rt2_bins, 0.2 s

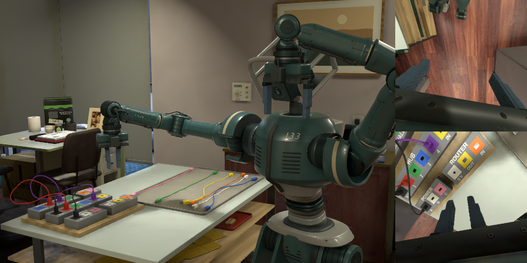R 353 -578 210, 0 0 -100, -94 33 0, 24. L 305 178 472, 0 0 -100, 0 100 0, 110. Base. Camera 1267 926 633, -65 -74 -17, -75 67 -1

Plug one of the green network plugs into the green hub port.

0 92 121 125 142 123 102 199 128 128 128 128 128 128 0 128 128 128
